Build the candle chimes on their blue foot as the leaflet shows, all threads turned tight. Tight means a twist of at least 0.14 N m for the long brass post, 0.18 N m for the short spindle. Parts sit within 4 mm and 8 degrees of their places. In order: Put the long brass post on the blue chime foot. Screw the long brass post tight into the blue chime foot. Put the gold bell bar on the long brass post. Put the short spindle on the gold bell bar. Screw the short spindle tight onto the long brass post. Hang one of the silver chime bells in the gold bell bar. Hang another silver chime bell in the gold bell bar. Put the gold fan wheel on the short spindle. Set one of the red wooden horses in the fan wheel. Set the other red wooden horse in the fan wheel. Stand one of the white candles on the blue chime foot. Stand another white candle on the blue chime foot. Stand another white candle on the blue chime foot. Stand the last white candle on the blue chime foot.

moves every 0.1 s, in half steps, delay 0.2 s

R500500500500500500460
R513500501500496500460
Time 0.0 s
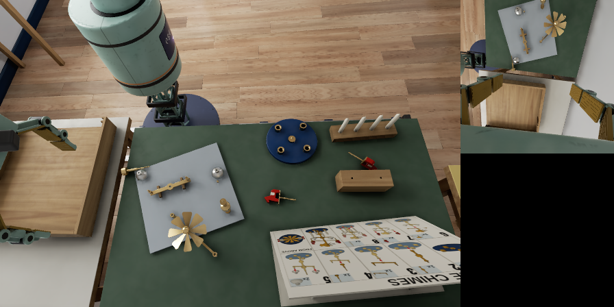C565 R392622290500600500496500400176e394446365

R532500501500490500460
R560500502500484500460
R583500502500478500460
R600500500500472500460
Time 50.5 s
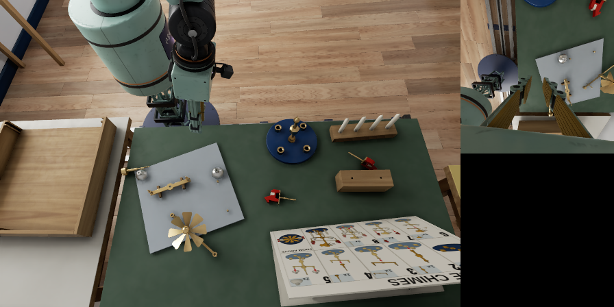C565 R452661348480598494494493400034e458462365

R444536412501472517500
R467544405502472515500
R484550403501474514500
R494552414500478512500
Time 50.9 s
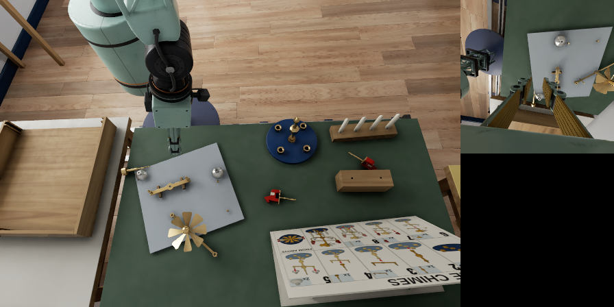C565 R437668331473596493516497401034e452471350

R496552430499484509500
R491544457497490505500
R492536479
R495518492
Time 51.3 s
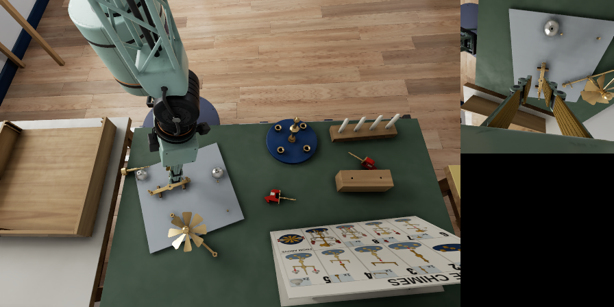C565 R435679315468594492530502405034e454484338

R500506496
hold
hold
R497510498499500502500
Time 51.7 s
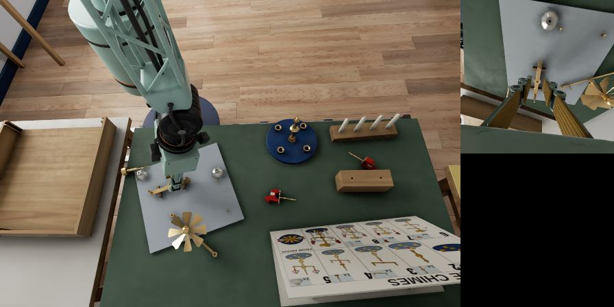C565 R434682313468594490531500405034e454486337

R493520496
R493526493
R491526495
R493522496
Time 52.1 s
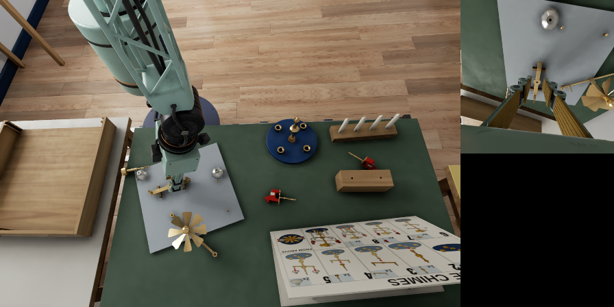C565 R433686313467594490531500405034e455490334

R495518497
R498508499
hold
R500500500
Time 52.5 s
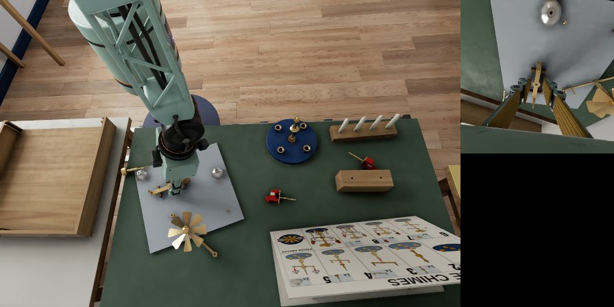C565 R432690312467594490531500405034e455493332

R500500500498500499476
hold
hold
hold
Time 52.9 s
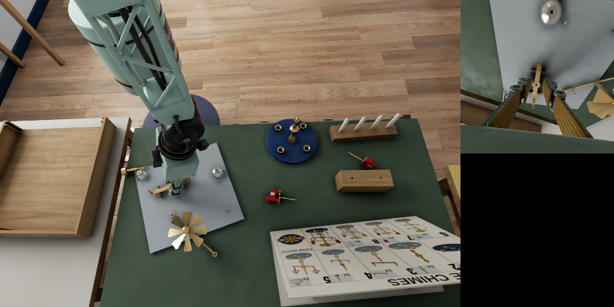C565 R432690312467594489531500405032e455493332

hold
hold
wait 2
R500480500
R502458501
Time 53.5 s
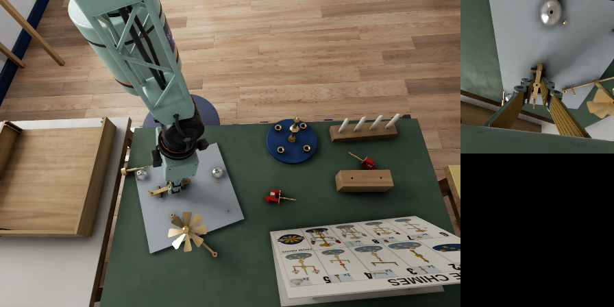C565 R432690312467594489531499405021e455493332

R515440507
R534434514502502501500
R561444523501506503500
R582458531502508501500
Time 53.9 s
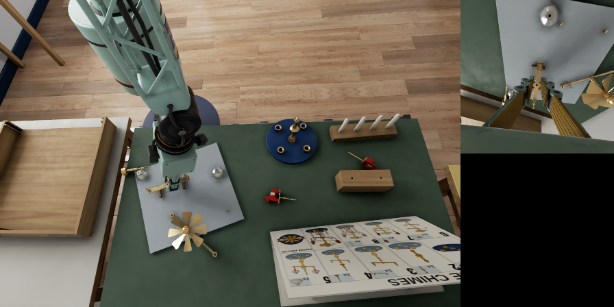C565 R434680313468594488531499405021e454482340

R594470534502508501500
R596470535503510499500
R596472535501510498500
R596474535501508498500
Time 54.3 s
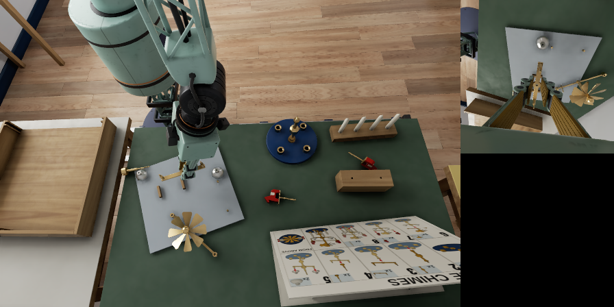C565 R452671319466594490525499403021e467477353

R597472536501508498500
R597472536502510497500
R596474535504510498500
R597474533504508498500
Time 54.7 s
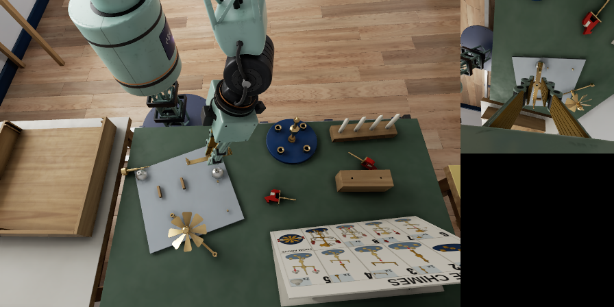C565 R473664327465593492519498402021e477474365

R599472534501508498500
R596472535501510498500
R595472537501510498500
R596472535503508499500
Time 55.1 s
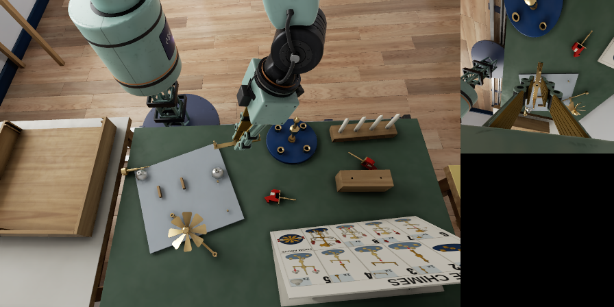C565 R494658335465594494513499401021e486473375

R596472535501508498500
R597474533501510498500
R594474534502510497500
R587480530502508497500
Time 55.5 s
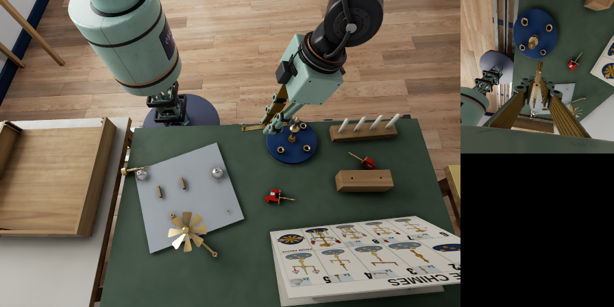C565 R515652342465593496506499400021e494474384

R565502524501506498500
R543524514
R520534505
R506530501
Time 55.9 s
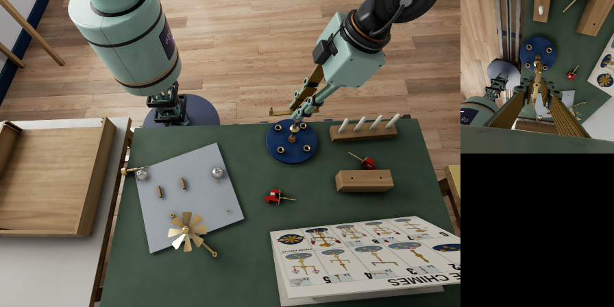C565 R532649348465594499501499400021e501478388

R500518500
hold
hold
hold
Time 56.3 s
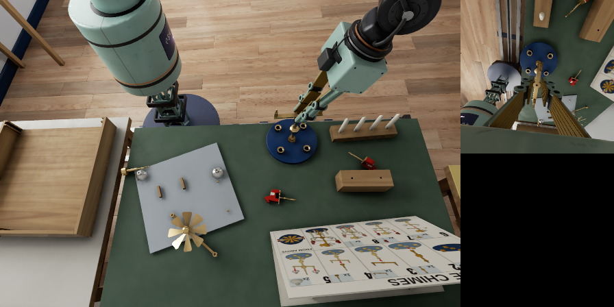C565 R533655349465594499501499400021e503480387

hold
R500508500
R500516500
R501518498
R500516500
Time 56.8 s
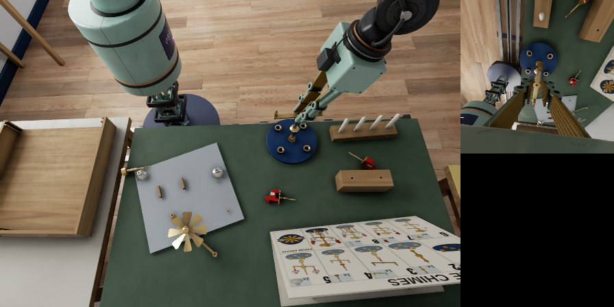C565 R533656349466594499501499400021e504481386

R500516500
R500514500
R500508500
hold
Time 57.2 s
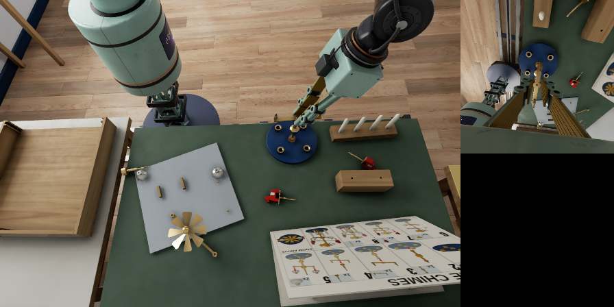C565 R533660349465594499501499400021e505484385

hold
R500500500500500500510
R500500500500500500509
hold
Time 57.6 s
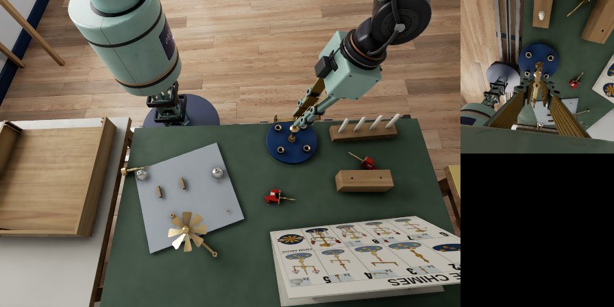C565 R533660349465594499501499400021e505484385

hold
hold
hold
hold
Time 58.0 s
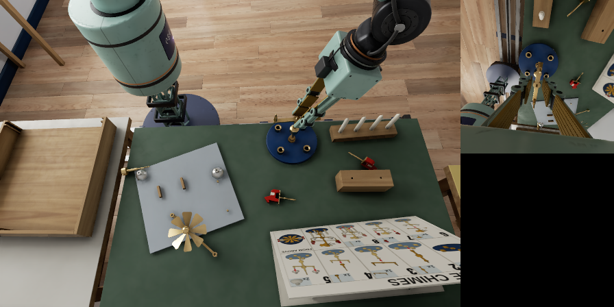C565 R533660349465594499501499400030e505484385

hold
R507482500
R513460501
R505436499
R486430496500500500503
R447444491501498498500
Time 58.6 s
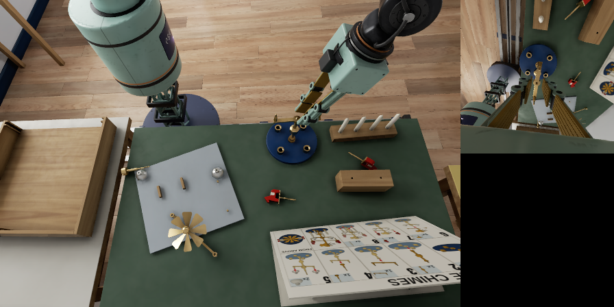C565 R535652349466594499501499400030e502479388

R411466488501498498505
R394478485502498501500
R394480485502496501500
R393480487
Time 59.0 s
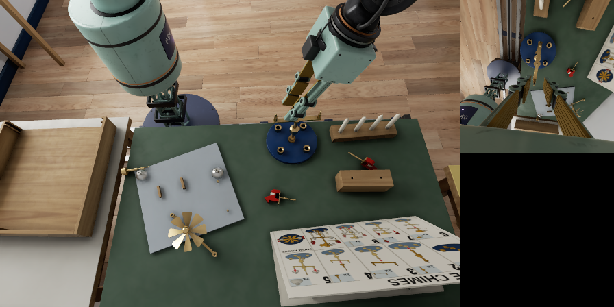C565 R518643346468595498503499400037e489467388

R390480484501498503500
R390482484501498503500
R392486485501496503500
R392492485
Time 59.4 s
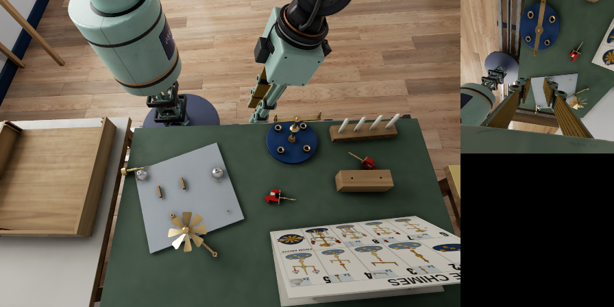C565 R495639343469595498505500400037e475458385

R392500485501498503500
R393508484499496502500
R392516485
R394526485499496502500
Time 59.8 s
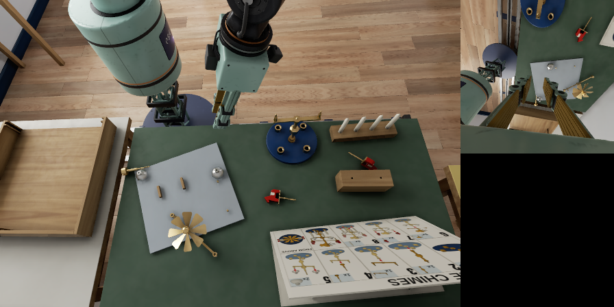C565 R471639340470595498507500400037e461452381

R397534484
R399542485501496503500
R403548486
R405554487498496503500
